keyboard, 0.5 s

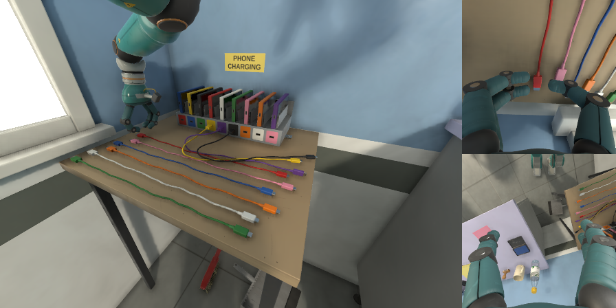R 245 -193 20, 0 100 0, -70 0 72, 126, tips 0 -75 146, 12 74 147, -12 74 147. L -297 226 532, -9 100 -4, -35 -7 -93, 26, tips 0 22 130, 12 -21 130, -12 -21 131. Base. Head 46 31. Camera 254, 0 52 86, 100 0 0

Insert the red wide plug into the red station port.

L> a1 f3 e2 l1 z6 thumb 0 3 0 index 0 -3 0 middle 0 -2 0
